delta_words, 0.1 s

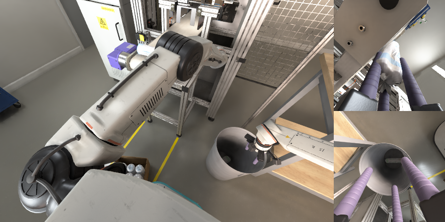R 487 737 245, 23 97 -6, -38 4 -92, 78. L 35 427 712, -88 21 43, -47 -49 -73, 43. Head 29 53. Camera 1365, 0 80 59, 100 0 0

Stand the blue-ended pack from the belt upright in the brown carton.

R right 0 tipaway 0 L up 6 near 1 tipaway 0 close 1
